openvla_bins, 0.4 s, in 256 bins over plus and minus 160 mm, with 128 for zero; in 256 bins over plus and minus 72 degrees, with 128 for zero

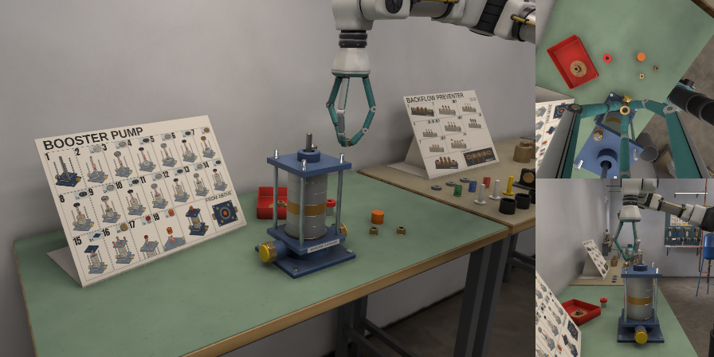R 178 -86 993, -1 95 31, 56 26 -78, 13, tips 0 -13 198, 12 7 199, -11 6 199. Camera 458, 1 -95 -31

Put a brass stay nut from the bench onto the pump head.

96 102 67 128 85 114 0 128 128 128 128 128 128 128 128 128
